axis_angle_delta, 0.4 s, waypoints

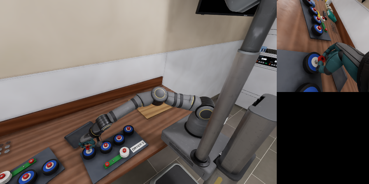R 340 582 898, 1 0 -100, 59 80 0, 9, tips 15 24 91, 15 52 92, 6 37 53. Base. Camera -183 633 1540, 69 -51 -51, -58 -81 3

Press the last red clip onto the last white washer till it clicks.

position: 0.0 -0.1 -1.5; rotation: -0.02 -0.14 -0.99 0.7; gripper: 0.0; thumb: 0.0 0.4 -0.1; index: 0.1 -0.7 -0.3; middle: 0.0 0.0 0.0
base: 0.0 0.0 0.0
